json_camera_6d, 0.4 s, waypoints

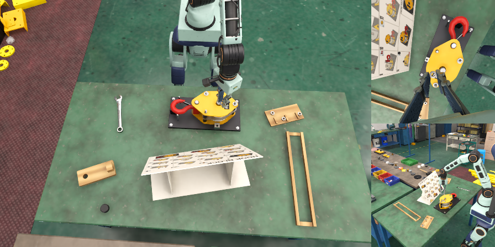R 155 -95 1049, 3 45 89, -55 -74 39, 20. Base. Camera 1096, -2 -44 -90
{"arm": {"position": [0.155, -0.095, 1.049], "rotation": [-0.832, 0.506, -0.226, -0.553, -0.738, 0.387], "gripper": 0.020}, "base": [0.000, 0.000, 0.000]}

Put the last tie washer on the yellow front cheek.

{"arm": {"position": [0.088, -0.078, 1.067], "rotation": [-0.805, 0.540, -0.244, -0.592, -0.716, 0.369], "gripper": 0.012}, "base": [0.000, 0.000, 0.000]}
